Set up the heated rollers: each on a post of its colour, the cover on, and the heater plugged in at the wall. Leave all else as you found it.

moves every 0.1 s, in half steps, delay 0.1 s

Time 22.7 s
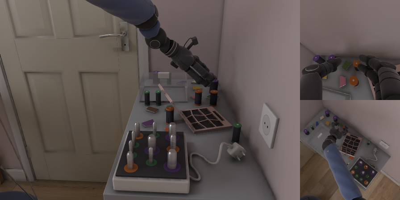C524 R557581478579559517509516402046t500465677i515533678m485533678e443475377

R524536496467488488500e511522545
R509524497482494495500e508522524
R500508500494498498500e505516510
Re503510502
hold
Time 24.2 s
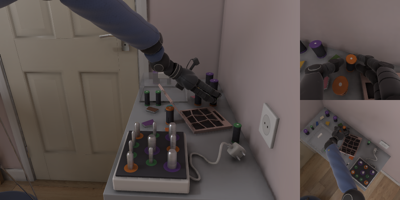C524 R559600476581558512515500401032t500473676i515528677m485528677e446488383

Rt500502501i500497501m500497501
Rt500503501i500497501m500497501
Ri500495500m500495500
Rt500505500i500495500m500495500
Rt500505500i500495500m500495500
R497496501t500501500i500495500m500495500
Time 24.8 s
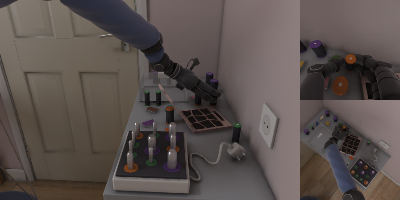C524 R559600476581558513515500401025t500476677i515523678m485523678e446488383

Rt500503499i500498499m500498499
Rt500507497i500496498m500496498
Rt500511496i500494497m500494497
Rt500511496m500493497
Ri500493498
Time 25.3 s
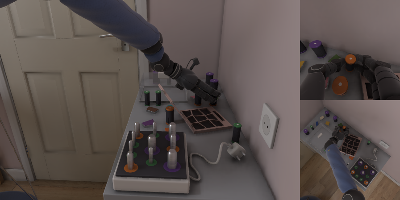C524 R559600476581558513515500401022t500478676i515522678m485522678e446488383

Rm500493498
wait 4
R498494503
hold
hold
hold
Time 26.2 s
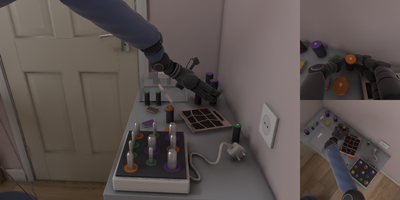C524 R559599477581558513515500401022t500478676i515522678m485522678e446487383

R497468501
R494436498
R486406488
R477400473500498500500
R462410451
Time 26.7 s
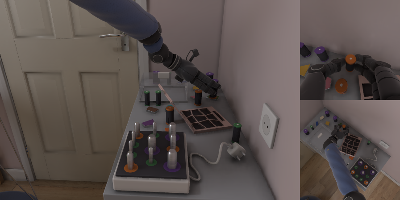C524 R558588475581557513515500401022t500478676i515522678m485522678e444480379

R450426434500498500500
R440448420500496500500
R437464413500496500500e459462402
R434474411500496500500
R431474412499496502500
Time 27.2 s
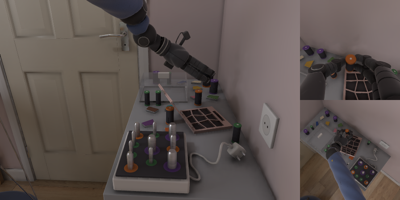C524 R544571455581557515518500402022t500478676i515522678m485522678e433463352

R432476410499496502500
R432474410500496500500e441482397
R432476410500496500500e437486396
R432476410499496502500e430490395
R433476408499494502500e424498393
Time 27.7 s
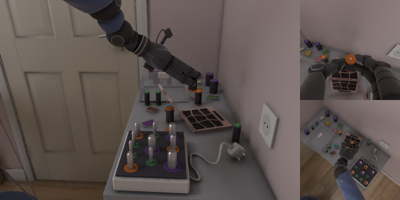C524 R526564431580557518522500402022t500478676i515522678m485522678e416458324

R433476408e417502393
R433476408500496500500e412508394
R432476410500494500500e406514395
R432476410
R432474410499496502500
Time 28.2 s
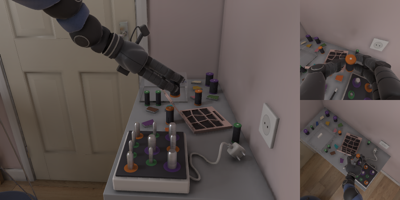C524 R509558406579557522526500404022t500478676i515522678m485522678e393459296

R432476410499496502500
R433476408500496500500e379542407
R433478408500496500500
R432486410499496502500
R438512416
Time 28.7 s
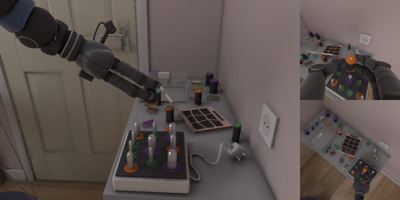C524 R491553382578557525530500405022t500478676i515522678m485522678e361471272

R444540425500498500500e398586440
R460564448
R478572471498498499500
R490566489
R497550498e497548491
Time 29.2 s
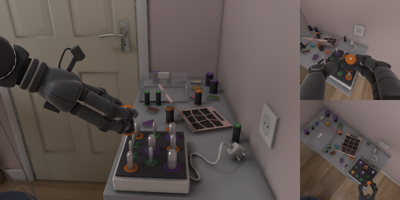C524 R481567368578557526532500405022t500478676i515522678m485522678e347487263

R497526501
hold
hold
hold
R499496502
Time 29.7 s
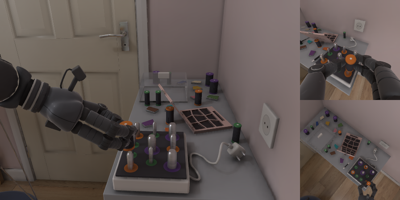C524 R481572367578557526532500405022t500478676i515522678m485522678e347491262

hold
R501498503501500503500
R501504506e506506502
R503506509498500503500e509508501
R503508509498500503500e512514500
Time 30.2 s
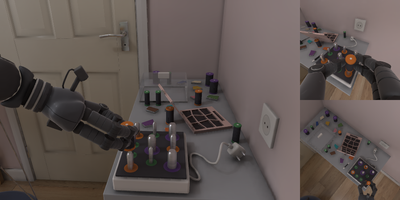C524 R481573368577558526532500405022t500478676i515522678m485522678e349491263

R502508508499500504500e507512500
R499510504e499514497
R499516502e498526496
R499522502e499534494
R497532501e499542494
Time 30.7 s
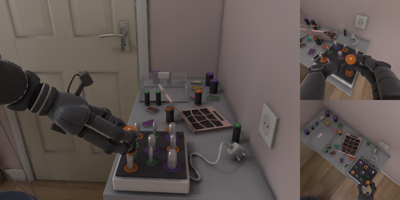C524 R482577369576560526532501405022t500478676i515522678m485522678e351494263

R497536501e496536495
R499538502e501528498
R498530503e503518499
R498522503e498508499
R498514503
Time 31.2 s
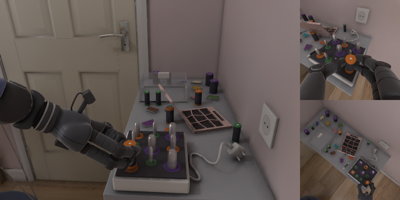C524 R482587368576560526532501405022t500478676i515522678m485522678e352501262

R499506502t500505499i500496499m500496499
Rt500499500i500500501m500499500
Rt500499500i500502500m500502500
Rt500498500i500503500m500503500
Rt500497500i500504500m500504500
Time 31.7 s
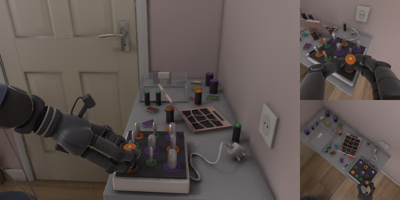C524 R482588368576560526532501405026t500476677i515524678m485524678e352502263

Rt500495500i500504500m500505500
Ri500503500m500503500
hold
hold
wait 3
R498468503t500501500i500499500
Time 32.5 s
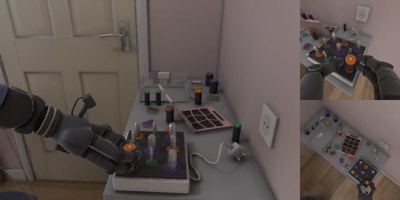C524 R482588368576560526532501405035t500471677i515528678m485528678e352502263

R499440509t500504499i500496499m500497499
R501426532500496500500t500503500i500496500m500497500
R505432558500492500500t500502500i500498500m500498500
R507456588498488499500t500504499i500497499m500495499e560462525
R509484606498486499500t500505499i500496499m500494499e581464537
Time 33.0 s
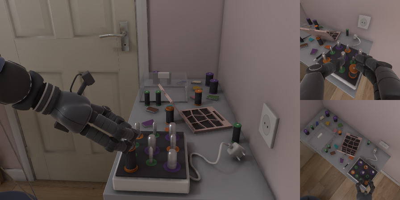C524 R482574377575560529536501407029t500474676i515525678m485527678e358495266

R510500612500484500500t500506499i500495499m500495499e583478538
R509504611501484498500t500500501i500500501m500500501e581484541
R507500610501482498500t500497501i500502501m500501501
R507500610501480498500t500496501i500503501
R509498611501480498500
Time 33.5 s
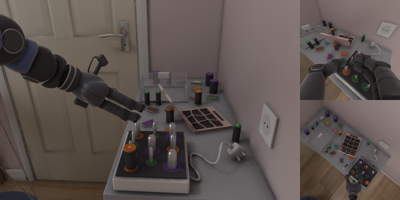C524 R485574406570559540549500413024t500477676i515522678m485523678e381489278

R509502611501480498500e576494552
R510502612501478498500e575492557
R509502611500478500500
R509500611501480498500
R507502610503480499500e566504560
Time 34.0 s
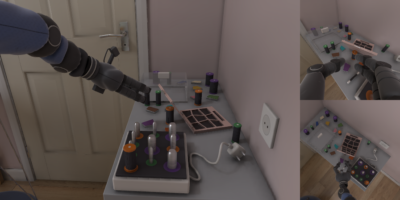C524 R488575435562559552564500423026t500475677i515524678m485524678e402486294

R510502609503480499500
R510500609501480498500
R509502611501482498500e564506571
R508504608501484498500
R507512598501488498500
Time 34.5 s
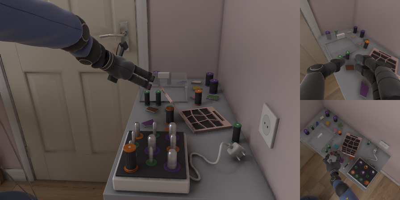C524 R490577465552558563577501436026t500475677i515524678m485524678e420486314

R506528578500490500500
R501540549500492500500
R499540523e517532518
R498526506e507522507
Re501512498
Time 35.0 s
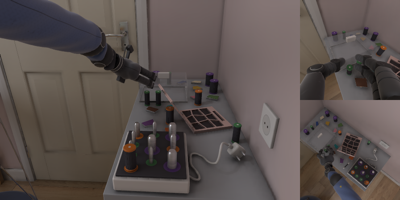C524 R491585479548558566581500441026t500475677i515524678m485524678e427491323

hold
hold
R497520501
R497538501
R499548502501500498500
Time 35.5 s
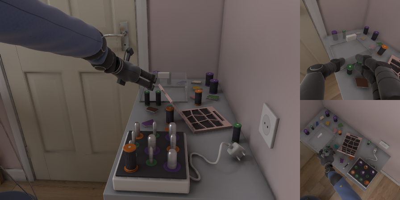C524 R491589479548558566581500441026t500475677i515524678m485524678e428495324

R501544503e507538504
R499540504e507530507
R499528504
R498516503
hold
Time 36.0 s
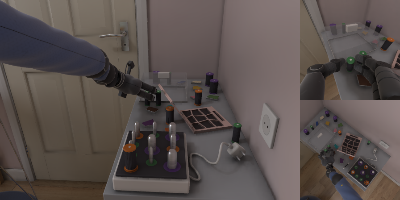C524 R491599479548557566581500441026t500475677i515524678m485524678e429502325

hold
Rt500504500i500496500m500496500
Rt500505500i500495500m500495500
R499498502t500505500i500495500m500495500
Rt500505500i500495500m500495500
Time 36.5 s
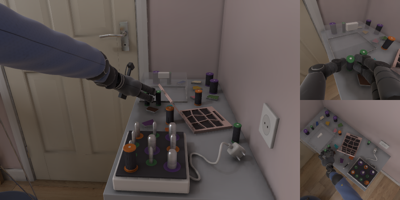C524 R491599479548557566581500441019t500479677i515520678m485520678e429502325

Rt500502499i500498499m500498499
Rt500505498i500496498m500496498
Rt500509496i500493497m500494497
Rt500510496m500493497
Ri500493498m500493498
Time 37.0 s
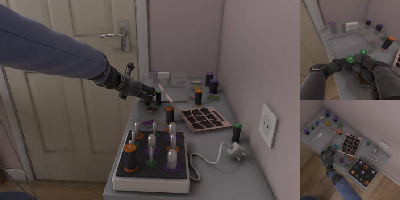C524 R491600479548557566581500441016t500480676i515519678m485519678e429502325

hold
hold
R497468501
R498438499
R499412487500502500500
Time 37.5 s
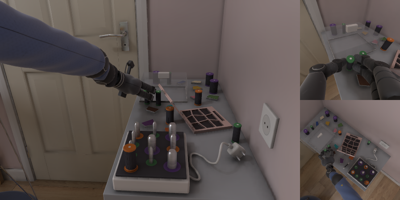C524 R491594479548557567581500441016t500480676i515519678m485518678e428498324

R498406470500506500500e470436469
R498416444500510500500
R500436419498512499500
R500460402500512500500
R501478396500514500500e437494425
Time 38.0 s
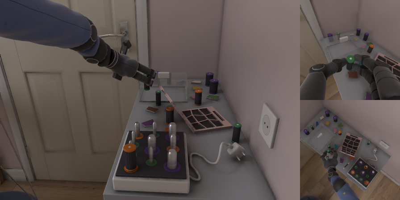C524 R492575462554557562575500434015t500480676i515519678m485518678e416487309

R501490393499516502500e436498429
R500488395499516502500e433504430
R500490395500516500500e429506430
R500488395498516499500
R500488395498518499500
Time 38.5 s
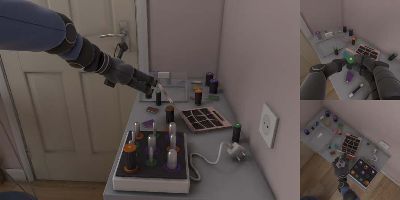C524 R493573433562557554565500424015t500480676i515519678m485518678e399486291

R501488393500518500500
R501490393500518500500e423508442
R500488395499516502500
R501488396499516502500
R502490394498516499500
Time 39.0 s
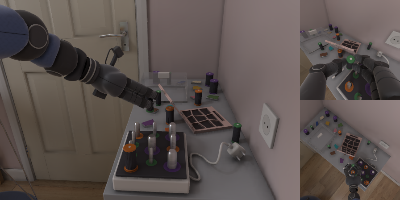C524 R493570404569557544553501415015t500480676i515519678m485518678e379489276

R501488393498516499500e423518457
R500488395500514500500e424512462
R501490407500512500500e434516469
R501498422499510502500
R500512445
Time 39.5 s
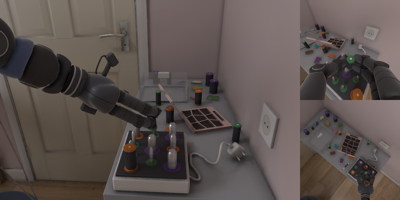C524 R494569378574557535543501410015t500480676i515519678m485518678e361494267

R500522467498504499500
R500518486
hold
hold
hold
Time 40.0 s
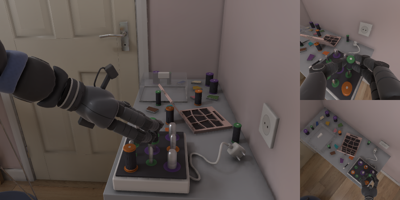C524 R495573373575557534541500409015t500480676i515519678m485518678e358496265

hold
R496498502497500505500i500492497
R495500504493500510500
R495500504492500512500
R495502504492500512500
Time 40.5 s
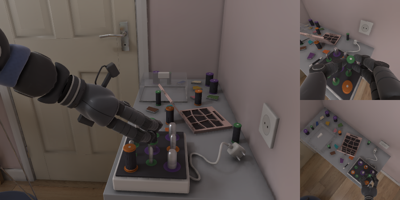C524 R494573373572562532541499409015t500480676i515519678m485518678e361493267

R496506502495502508500
R497512501
R499520502
R499526502
R498534503e504510501
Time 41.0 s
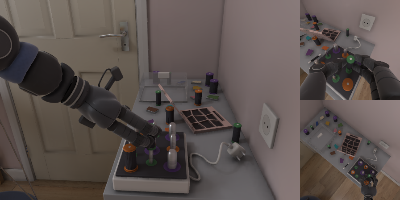C524 R494577373570565530541499409015t500480676i515519678m485518678e363493268

R497538501
R499534502
R499528502
R499518502
R499510502t500507498i500494498m500496499
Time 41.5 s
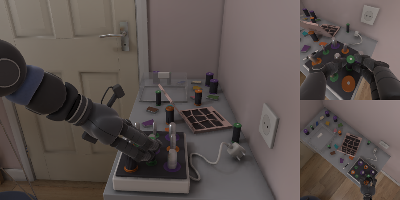C524 R494587373569565530541499409015t500480676i515519678m485518678e365496268

Rt500502499i500498499m500499499
R498498503t500499500i500501500m500501500
Rt500498500i500502500m500502500
Rt500497500i500503500m500503500
Rt500496500i500504500m500504500
Rt500497500m500504500
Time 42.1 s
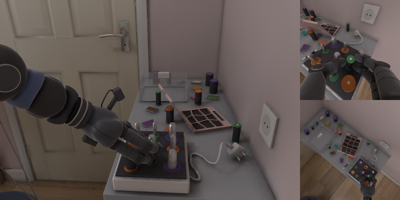C524 R494588373570565530541499409021t500477676i515522678m485520678e365496268

Rt500498500m500504500
Rt500499500
Rt500499500i500501500
Rt500499500
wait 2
R499468502t500494500i500505500m500505500
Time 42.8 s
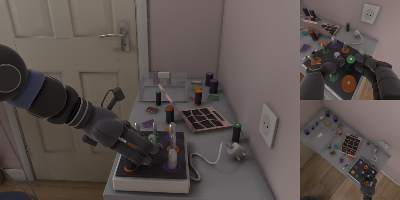C524 R494588373570565530541499409028t500474676i515525678m485525678e365496268

R499438504500498500500
R501412517499496502500e496466502
R503406535498494503500i500502500e514456512
R510420564497490505500e542450527
R514448588496486507500e564448542
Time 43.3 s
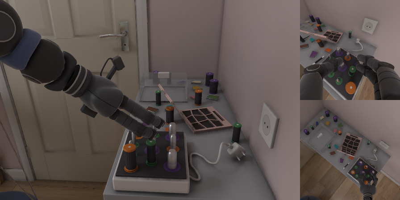C524 R495568380567567533545499411039t500468676i515530678m485530678e368487271

R519474603496484507500e579456552
R517488609496484507500e584462558
R516498611496482509500e587468564
R516498611495480508500e585470568
R517498609495480508500e581474570
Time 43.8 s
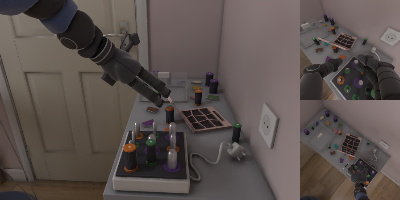C524 R499566408556573539559499419039t500468676i515530678m485530678e391475288

R517498609495480508500e579474576
R516500611492478509500
R518498612492478509500
R519498610493478507500
R517498609493476507500e568482593
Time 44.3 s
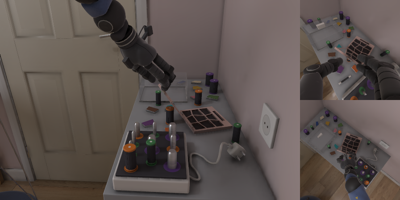C524 R504567437542580544573499432039t500468676i515530678m485530678e411469311

R517498609491476506500e567480602
R519498610490476508500e563482604
R518500612490476508500e562488610
R517500609491478506500e557490614
R516498611490478505500
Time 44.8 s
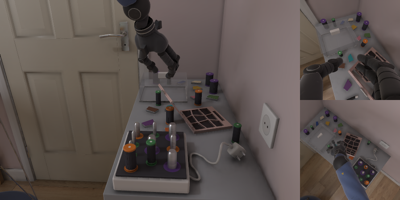C524 R509568466526586544586500450039t500468676i515530678m485530678e428463340

R516498611490476505500
R518500612490476505500
R519502610491478503500
R518500612489480502500
R516500611489480502500e519492646
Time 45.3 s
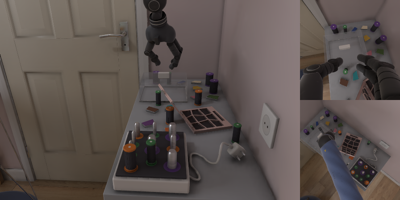C524 R513568495512591540595501469039t500468676i515530678m485530678e438461375

R516498611490480501500e506480655
R515498608490480501500e496476660
R515498608490482501500e489484663
R515504608492482502500e485502662
R516518606493484500500e485526658
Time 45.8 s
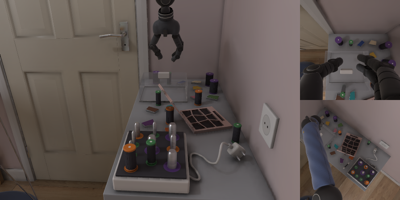C524 R518569523503594533599501487039t500468676i515530678m485530678e435456417

R516532599492486497500e486546646
R511552579494488498500e491558616
R505564554496490499500
R502564525497494498500
R501552510
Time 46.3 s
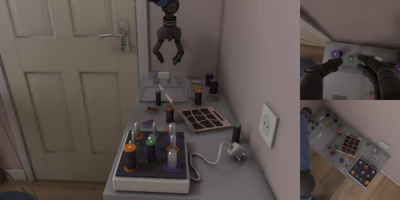C524 R520583541499596527600501498039t500468676i515530678m485530678e433468444

R499528502
R497510498501500498500
hold
hold
hold
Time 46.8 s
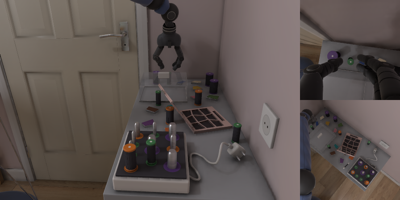C524 R520587542500596528600500498039t500468676i515530678m485530678e433470444

hold
R498498499
R499498497
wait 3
R498518496i500499500
R497538493t500503499i500497499m500498499
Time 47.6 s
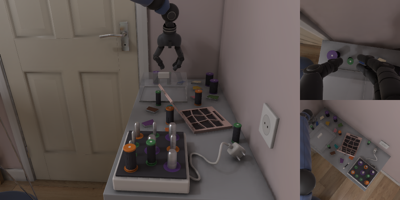C524 R521589541500596527600500498039t500468676i515530678m485530678e434471444

R498544496t500503500i500496500m500497500
R498532499t500502500i500498500m500499500
R497518501t500504499i500496499m500496499
Rt500500501i500499500m500500501
Rt500503500i500497500m500498500
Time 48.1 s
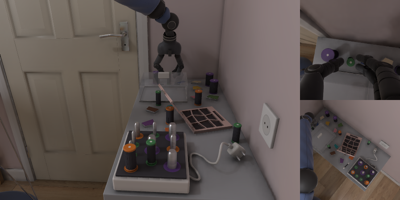C524 R521597540500596527600500498032t500472676i515526677m485527677e435475444

Rt500501501m500499501
Rt500504500i500496500m500496500
Rt500504500i500496500m500496500
Rt500505500i500496500m500495500
Rt500504500i500496500m500495500
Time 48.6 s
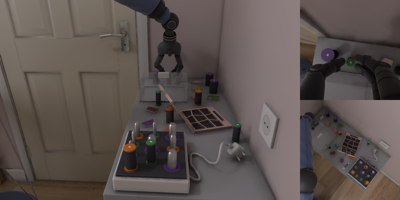C524 R521596540500596527600500498022t500477676i515521678m485522678e435475444

Rt500504500i500496500m500495500
Rt500504500i500496500m500495500
Rt500504500i500496500m500495500
Rt500499500i500501500m500495500
Rt500502499i500499499m500499499
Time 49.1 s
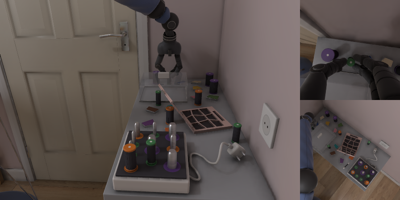C524 R521596540500596528600500498014t500480677i515517678m485517678e435475444

Rt500506497i500496498m500497498
Rt500508497i500495498m500497498
Ri500496499
Rm500496498
Ri500495499m500495498
